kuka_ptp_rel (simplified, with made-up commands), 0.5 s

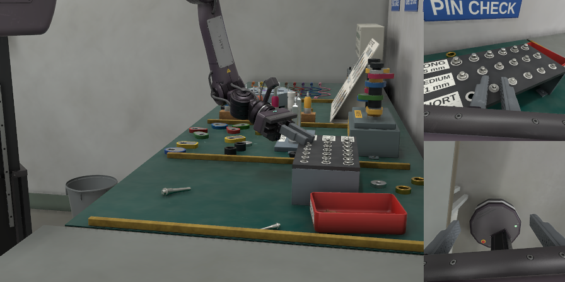R joints -8 1 -2 112 3 -104 24, 404 -215 1004, 0 0 -100, -41 -91 0, 110. L joints 28 80 -117 70 66 -15 -73, 372 643 1010, 92 25 -31, 26 -97 1, 18. Torso joints 946. Base. Camera 1348 -226 1311, -83 51 -23, 53 85 -1

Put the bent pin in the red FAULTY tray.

L: PTP_REL {A1 6.20, A2 14.27, A3 4.77, A4 25.34, A5 -18.61, A6 -1.64, A7 1.00}
L: GRIP(33.8)
